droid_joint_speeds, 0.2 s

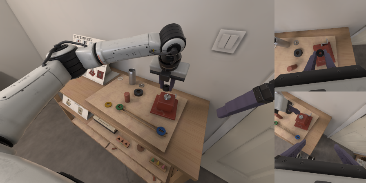R joints 101 52 -64 128 -84 104 66, 399 -189 241, 38 7 -92, 17 -98 0, 128. L joints 93 19 -80 91 -110 90 63, 565 35 152, 43 -5 -90, -13 -99 -1, 32. Torso joints 344. Base. Head 21 41. Camera 149 29 461, 71 27 -65, 35 -94 0

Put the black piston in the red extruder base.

[0.00, 0.01, 0.00, 0.00, 0.00, 0.00, 0.00, 0.00, -0.06, -0.13, -0.05, -0.07, -0.06, -0.07, 0.02, 1.00, 0.000, 0.000, 0.000, 0.00, 0.00, 0.00]
